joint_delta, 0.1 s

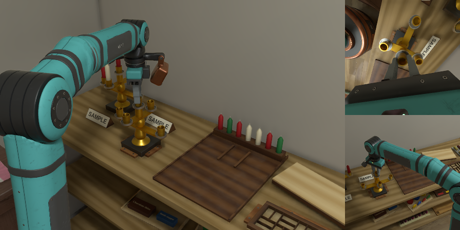R joints -32 4 95 0 80 79, 604 339 199, 0 0 -100, 73 68 0, 25. Camera -80 -537 782, 60 62 -51, 71 -70 -2

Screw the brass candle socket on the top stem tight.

R500500500499499840475
